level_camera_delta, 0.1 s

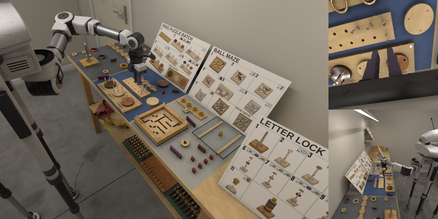R -118 595 899, -1 100 0, 62 1 -78, 17. Base. Camera 696, 3 66 75, 100 -4 0

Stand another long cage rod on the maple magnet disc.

R518521500500500500500 B500500500
